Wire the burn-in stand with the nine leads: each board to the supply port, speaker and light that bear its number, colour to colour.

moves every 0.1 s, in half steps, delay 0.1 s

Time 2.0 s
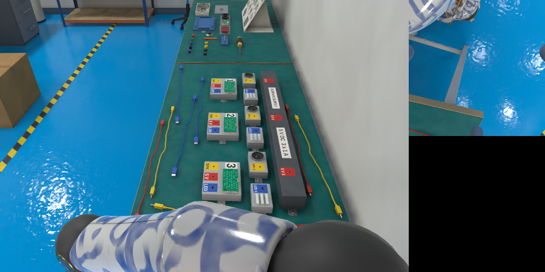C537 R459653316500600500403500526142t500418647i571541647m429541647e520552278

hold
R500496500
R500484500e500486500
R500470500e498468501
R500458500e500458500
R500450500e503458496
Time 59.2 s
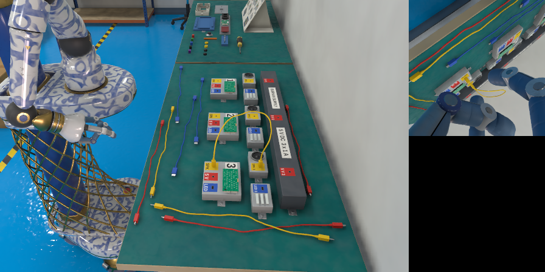C537 R422655458572559537544420541033t500528602i520512647m480512646e395548471

hold
hold
R507498510
R517498523
R534494544495494503500
R548492564488486503500
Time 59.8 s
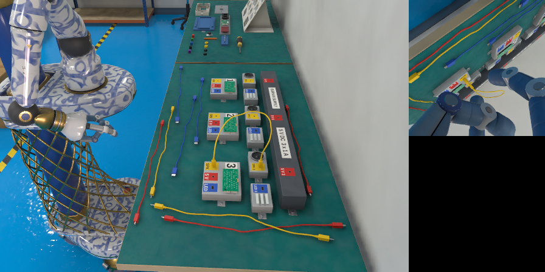C537 R423655461572559537544420541033t500528602i520512647m480512646e395547472

R560490580483478506500
R565490586477470508500
R564488589475464508500
R560490589475460508500
R553492588477456507500
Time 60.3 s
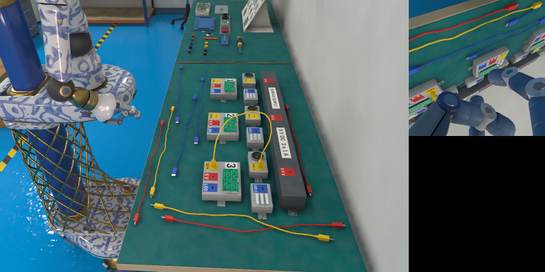C537 R440653484558571541534434566033t500528602i520512647m480512646e404533493

R549492590478452506500
R545494590480452505500
R540496589481450502500
R537496587485446501500
R534496586488444499500
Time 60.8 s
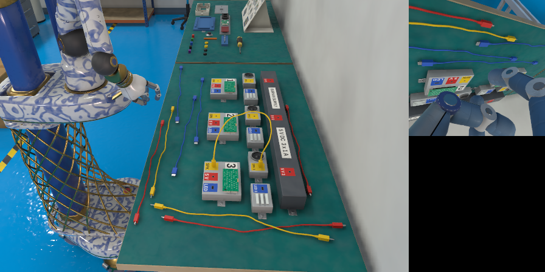C537 R452651510534582547501450587033t500528602i520512647m480512646e409527510

R534496586491446495500
R531498585494444492500
R529498584496444491500
R528498582498444487500
R526498583501444484500
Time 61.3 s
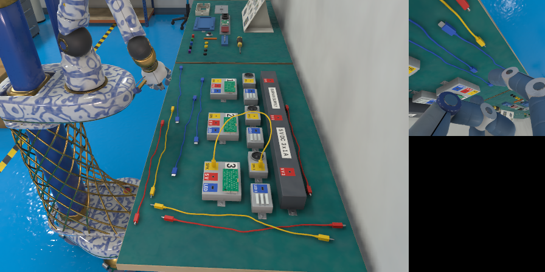C537 R460651533512585552453459578033t500528602i520512647m480512646e415528516

R525498581503446483500e529512504
R524500579504446480500
R522500578505446478500
R522500580506448475500
R522500578507448472500
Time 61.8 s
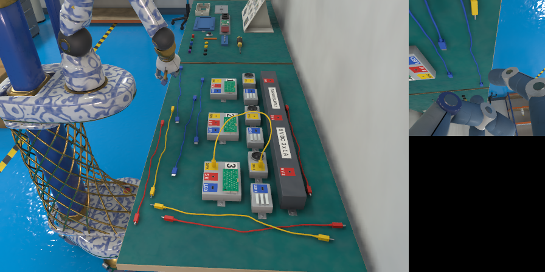C537 R466651556498582557414470541033t500528602i520512647m480512646e424531519

R519502577508450470500
R519502577509450467500
R519502577509452467500
R516504576508454465500
R514506577507454463500e531520501
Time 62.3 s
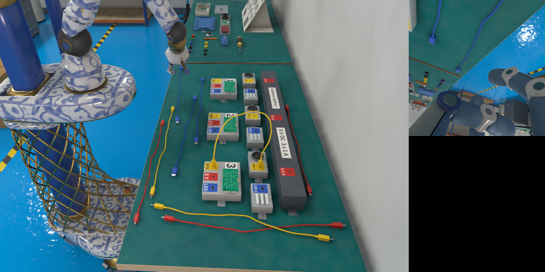C537 R470652578493580560400496493033t500528602i520512647m480512646e432536522

R516506576507454463500
R514508577507454463500
R511512579506456462500
R509514580505456460500
R507516581505458460500
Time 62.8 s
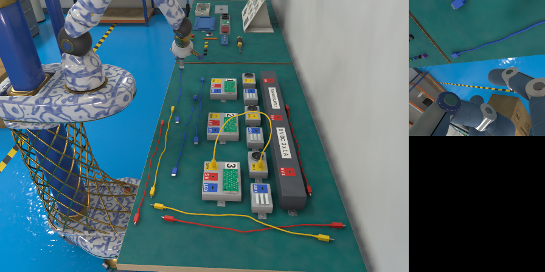C537 R473654598493579561414527456033t500528602i520512647m480512646e440541524

R502522583505458460500
R496528581504458461500e536534538
R488538578503460459500e536538543
R479546576504462461500e539548539
R473556575502462462500e542560538
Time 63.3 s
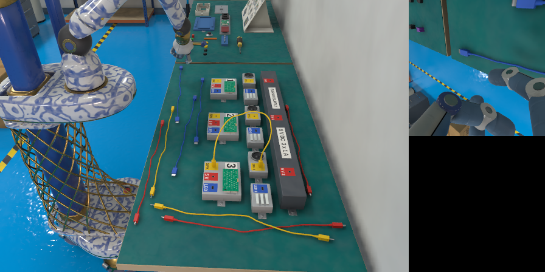C537 R472662623498578563459556428033t500528602i520512647m480512646e452553536

R472560573501464464500
R475562565500472471500
R481560553500478476500
R489548534499488485500
R497532517500496496500
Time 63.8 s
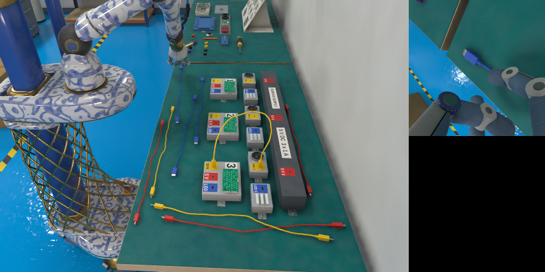C537 R466676639501578563495563422033t500528602i520512647m480512646e460568545

R500516504
hold
R500500500
hold
R499500503
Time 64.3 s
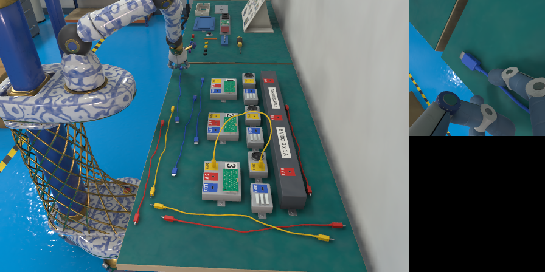C537 R466681642501578563498563422033t500528602i520512647m480512646e461572547

R501506515500498500500
R501512530499494498500
R502514537499492498500
R501514535500494500500
R503518530
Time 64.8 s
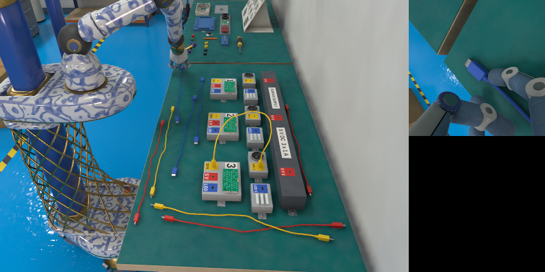C537 R466683648499578563501563422033t500528602i520512647m480512646e461574554

R502520523
R500520513
R499518503
R500512500
Ri500503501m500503501
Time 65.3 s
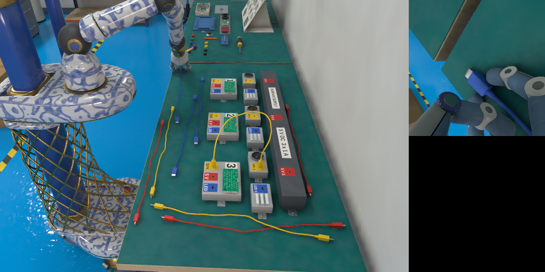C537 R466688652499578563502563422031t500528602i520509645m480509646e461579559

Ri500506502m500506502
Ri501509503m500509503
Ri487500501m513500501
Ri485498498m515498498
Ri484498497m517498496
Ri481496493m520496492
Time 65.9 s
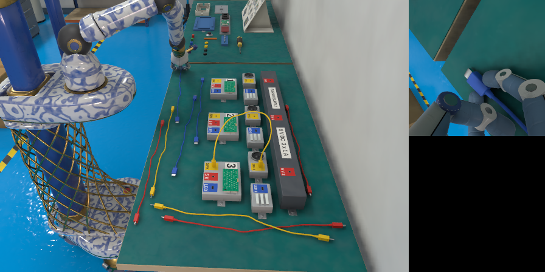C537 R466688652499578563502563422022t500528602i513506647m486506647e461579559

Ri480497492m521497491
hold
Ri480499492
hold
hold
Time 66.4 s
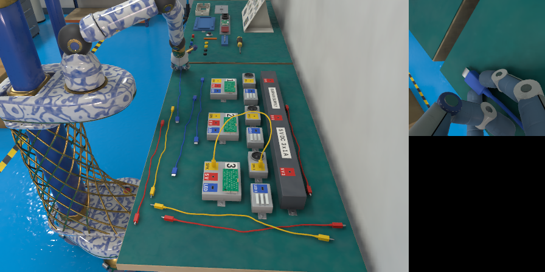C537 R466688652499578563502563422021t500528602i513504647m487505647e461579559

hold
Ri484494490m517493489
Ri483493489m518493489
hold
Ri483498491m517497491
Ri484499492
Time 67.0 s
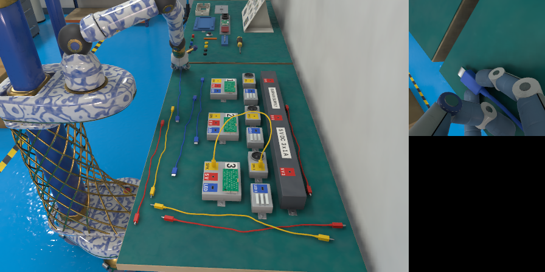C537 R466689653499578563501563422020t500528602i513500645m486500645e461580559

Ri484498492
Rt500500499m517497491
hold
hold
hold
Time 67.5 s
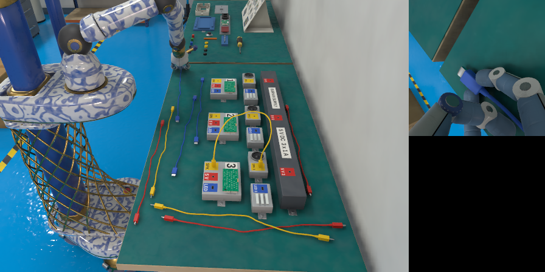C537 R466689653499578563501563422020t500528601i513500645m487500645e461580559

R500486500
R501470497
R506448493500508504500
R516432486498520510500
R528430476497536517500
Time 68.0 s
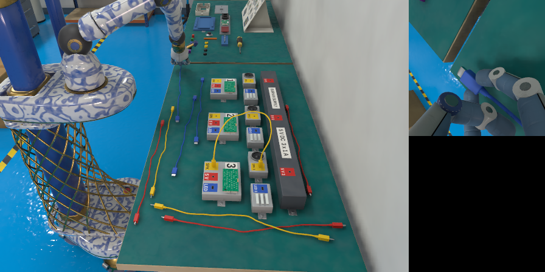C537 R467680652500578563496563422020t500528601i513500645m487500645e459574558

R535436466495550522500
R540444463496558524500
R538454464499560525500
R540464463499560525500
R542470462500560524500
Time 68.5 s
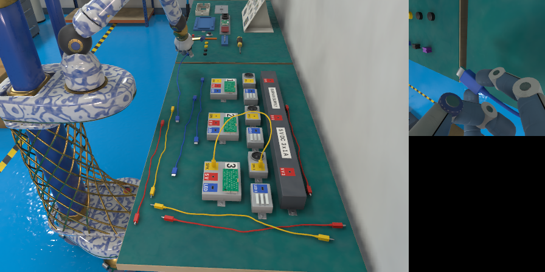C537 R479664641514581557442553438020t500528601i513500645m487500645e445552559

R538472464504560522500
R538478462506560522500
R538482464506562522500
R537484467508562521500
R536484468509562518500
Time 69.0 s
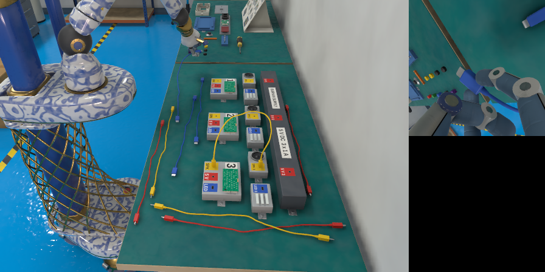C537 R490658632527582550409539486020t500528601i513500645m487500645e436545562

R537486465510562517500
R536486468514562516500
R535488466516562515500
R537488465516562515500e492494502
R534488469518562514500e481494520
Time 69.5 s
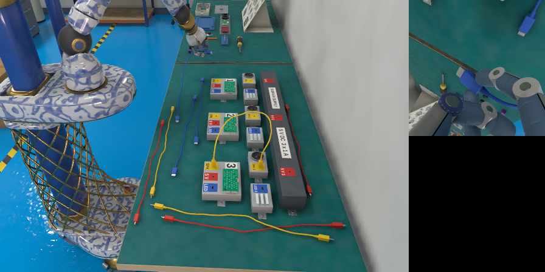C537 R500655622541582541413521544020t500528601i513500645m487500645e433543562

R533488471521562512500e473496533
R536488468522560509500e474500534
R537488467524560509500e476502533
R536490468524560509500e480504532
R536490468526560508500e481506531
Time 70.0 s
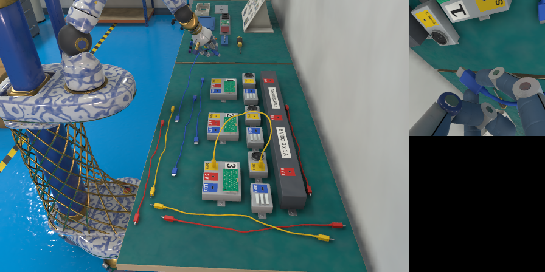C537 R510652613553579531451498587020t500528601i513500645m487500645e427543570

R536490468527560505500e485508529
R536490468530560503500e487512528
R537490467532558502500e490514529
R539490466531558501500
R538492464531556501500
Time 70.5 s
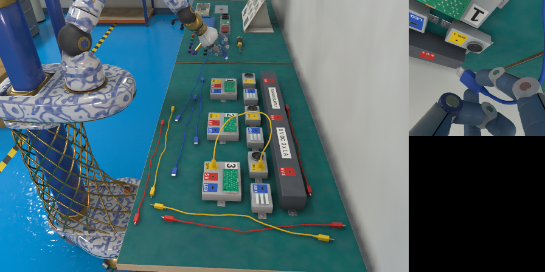C537 R521649604564574521504470595020t500528601i513500645m487500645e425546577

R538494464535556499500
R540494463536556496500
R541496465538554495500
R542498462537552494500
R545500459539550493500
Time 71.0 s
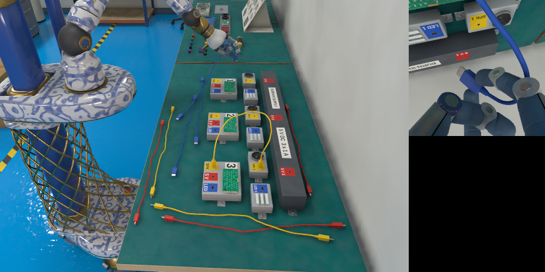C537 R531648595572568511543443569020t500528601i513500645m487500645e426550581

R545504459540550492500
R549512455540550490500
R549524455539548488500
R539548461541544487500
R529570473539540488500
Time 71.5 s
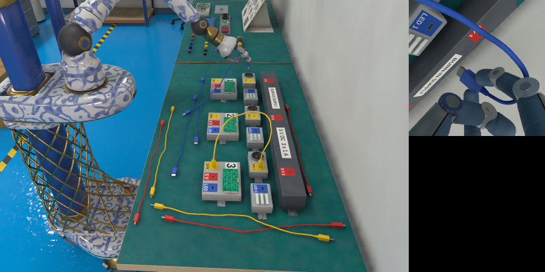C537 R544652583580560500559421518020t500528601i513500645m487500645e432560586

R520584482524526491500
R512586488509510496500
R504566494502502499500
R499542498
R497520499
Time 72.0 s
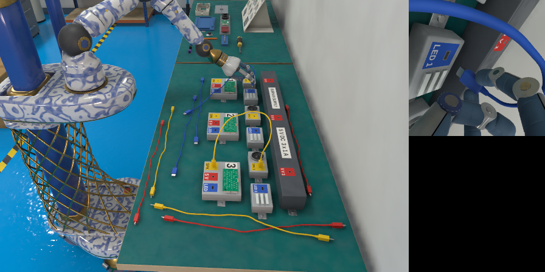C537 R549672579582557495556418496020t500528601i513500645m487500645e440580591

hold
hold
hold
R497508504502496490500
R496516506502492481500
R498516505
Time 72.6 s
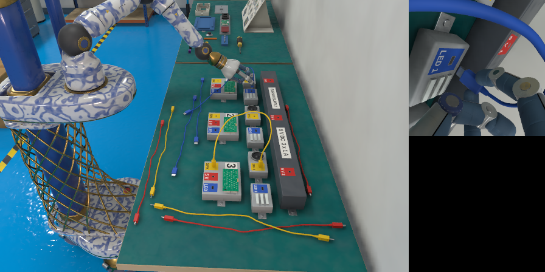C537 R548674580585553498553415496020t500528601i513500645m487500645e440584593

R498512501500498496500
R499510498
R500510500
R500512500
R498516501
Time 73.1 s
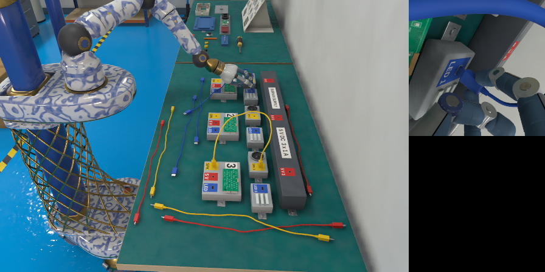C537 R548677580587549499549413497020t500528601i513500645m487500645e440587593

R498518501
R500518500
R499516498
hold
hold
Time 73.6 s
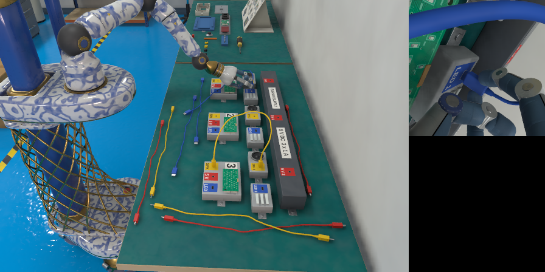C537 R547679580587548499548413497021t500528601i514503646m488505645e440589594

hold
R503512496
R502512495
R500514496
R501514497
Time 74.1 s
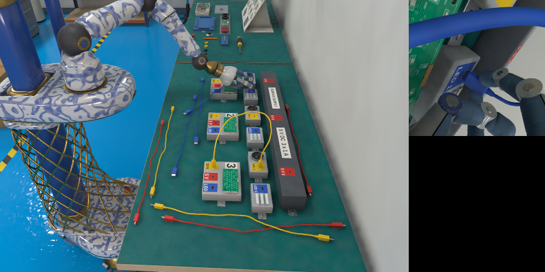C537 R548679580588548500548412497021t500528601i514504646m488505645e440589594

R501516497e500516504
R501518497
R502514499
hold
hold
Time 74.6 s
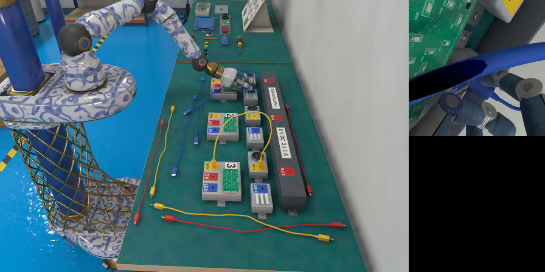C537 R548681580587549499549413497021t500528601i514504646m488503644e440591594

Rt500500501i501502499m498502499
Ri510506499m491505498
Ri510505498m491505498
Ri511505499m490505498
Rt500498496i503501501m494503501
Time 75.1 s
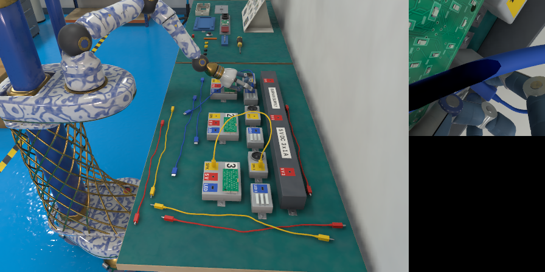C537 R548682580587549499549413497032t500528602i522508644m481507642e440591594

Rt500496499i498499502m498501502
Rt500494501m501500502
Rt500494501i496498501m502499501
Rt500495499
Rt500498495
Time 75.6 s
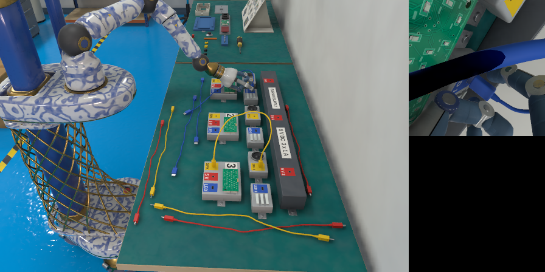C537 R548681580587550499550413497030t500523599i522508646m478508644e441590594

Rt500501494
Rt500504496
R497504499t500507500
R498492501499500503500t500507507
R500478500500500509500t500505514
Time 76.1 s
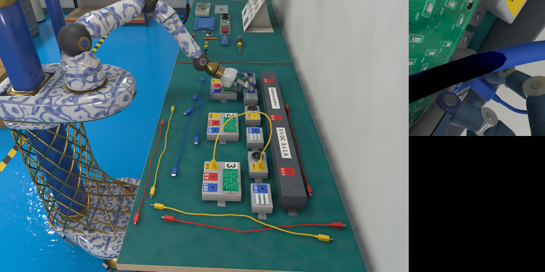C537 R548682580586551499550414497033t500528593i521507647m478508644e441589594

R501472497502500513500t500500512i500502500m501501501
R501472497502500513500t500498505i499503500m501502502
R502482499t500497499m501502502
R502494499499500503500i500502500m501502501
R500500500
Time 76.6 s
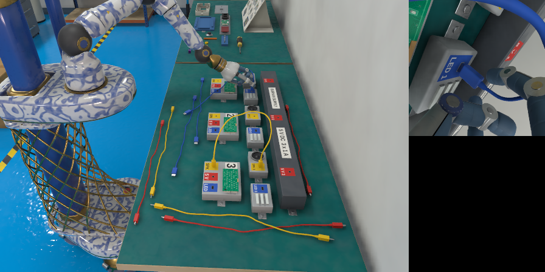C537 R548676579582557499557418497034t500530604i520510647m479510646e442580589

R500500500i500501500m501501500
Ri490496500m509496500
Ri485492496m514492497
Ri484491495m515492496
Ri485491493m515492494
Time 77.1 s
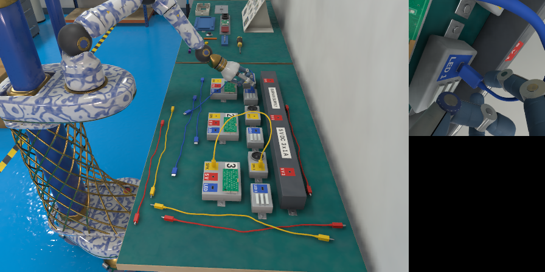C537 R548676579582558499558418497020t500529603i511506646m489506645e442580589

Ri483490490m516491492
Ri481490487m517492490
hold
Ri481492487
Rt500500499
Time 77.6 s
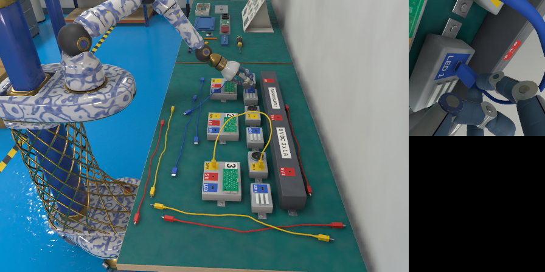C537 R548675579582557499557418497015t500528603i509503645m491502645e442580589

Rt500500498m517495490
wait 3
R500512500
R503518501
R502524499
R499528498
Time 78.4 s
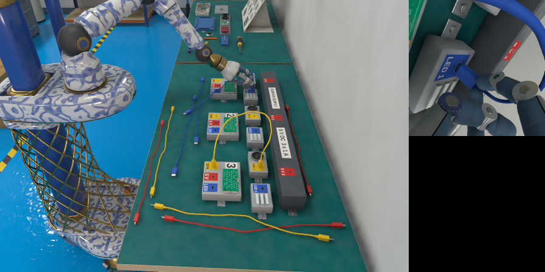C537 R548676580582557499557418497016t500529601i509505645m491505646e442582589

R497526499
hold
hold
hold
Rt500500501
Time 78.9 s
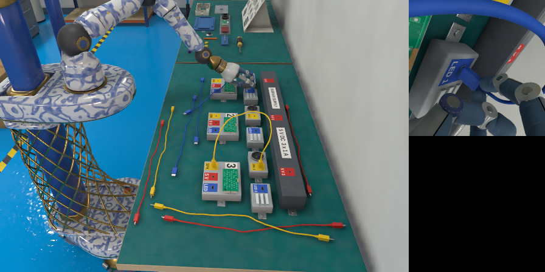C537 R548677580582557499556418497019t500529601i509508645m491508646e442583590

hold
Ri509505499m490506499
Rt500500501
Ri510505499m490505499
Ri513502499m488505499
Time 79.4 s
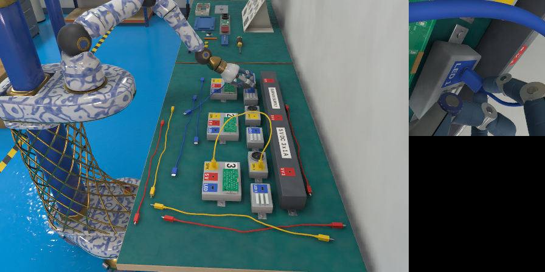C537 R548679580582557499557418497029t500529602i514513644m484512644e443584590

Ri515502500m496502501
Rt500500499i505500502m499499502
Ri498499503m502497502
Ri494498502
Ri495498501m502498501
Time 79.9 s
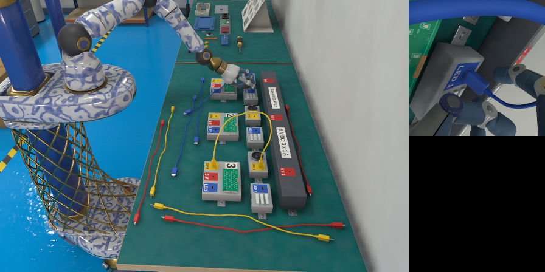C537 R548680580582558499558418497038t500529602i524514646m479513646e443584590

hold
Rt500500501
Ri499499500
hold
R500494500
R498482501501500502500
R496478502
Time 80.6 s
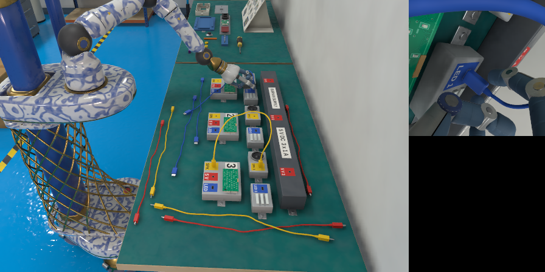C537 R548679580581558499558419497033t500529603i520511646m481512647e443582589

R498486501
hold
R500500500
hold
Ri489493500m512493499
